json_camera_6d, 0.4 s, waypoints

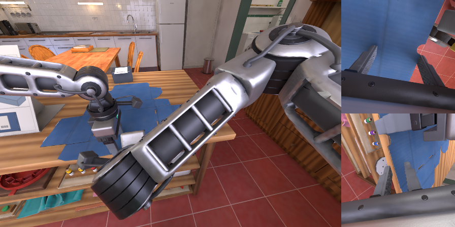R -89 103 361, -16 8 98, -14 -99 6, 26. L -173 93 402, -1 77 64, 21 63 -75, 80. Base. Head 0 38. Camera 333, 0 -79 -61
{"right": {"position": [-0.089, 0.103, 0.361], "rotation": [-0.978, 0.128, -0.166, -0.140, -0.988, 0.059], "gripper": 0.026}, "left": {"position": [-0.173, 0.093, 0.402], "rotation": [0.978, -0.129, 0.162, 0.206, 0.630, -0.749], "gripper": 0.080}, "base": [0.000, 0.000, 0.000], "head": [0.000, 0.662]}

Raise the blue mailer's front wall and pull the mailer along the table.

{"right": {"position": [-0.090, 0.102, 0.362], "rotation": [-0.978, 0.128, -0.166, -0.140, -0.988, 0.061], "gripper": 0.026}, "left": {"position": [-0.174, 0.096, 0.404], "rotation": [0.978, -0.129, 0.162, 0.206, 0.544, -0.814], "gripper": 0.077}, "base": [0.000, 0.000, 0.000], "head": [0.000, 0.662]}
